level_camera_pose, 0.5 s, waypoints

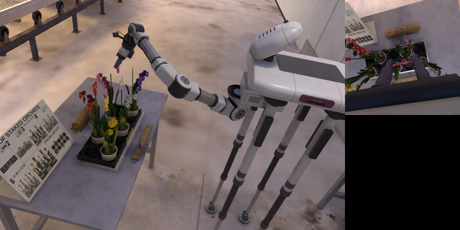R -210 681 1290, -41 91 8, 19 0 98, 44. Base. Camera 1107, 8 61 79, 99 -13 0
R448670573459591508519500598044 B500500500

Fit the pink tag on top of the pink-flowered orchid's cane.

R444666573459591508520500598038
